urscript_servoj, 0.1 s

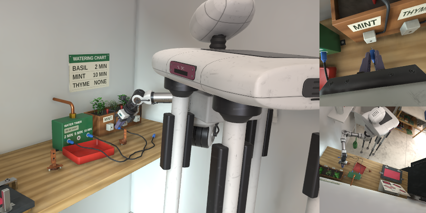R joints 44 98 -93 102 -100 53 32, 853 134 64, 50 32 -81, 54 -84 0, 13. Torso joints 599. Base. Camera -657 545 554, 89 -38 -23, -38 -92 5
servoj([0.7709, 1.7159, -1.6259, 1.7859, -1.7540, 0.9206, 0.5504])
rq_move(224)
set_torso([0.599])
set_base([0.000, 0.000, 0.0000])

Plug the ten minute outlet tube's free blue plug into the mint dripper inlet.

servoj([0.7529, 1.6973, -1.6365, 1.7611, -1.7867, 0.8914, 0.5554])
rq_move(254)
